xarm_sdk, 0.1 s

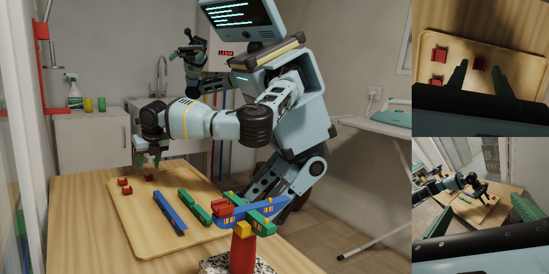R 421 -56 1193, 41 85 -33, 89 -44 -4, 110. L 561 275 826, 12 -34 -93, -94 -34 0, 46. Base. Camera 507 1177 1179, -15 -95 -27, -99 15 4
right.set_servo_cartesian([421.2, -55.6, 1192.9, -172.4, -70.5, 56.5])
right.set_gripper_position(850)
left.set_servo_cartesian([561.2, 275.2, 826.2, 179.8, -21.1, -70.2])
left.set_gripper_position(359)
base.move(0.0, 0.0, 0.0)

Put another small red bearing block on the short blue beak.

right.set_servo_cartesian([421.0, -55.5, 1192.7, -172.5, -70.5, 56.5])
left.set_servo_cartesian([562.6, 272.2, 824.7, 179.9, -21.3, -70.0])
base.move(0.0, 0.1, 0.0)
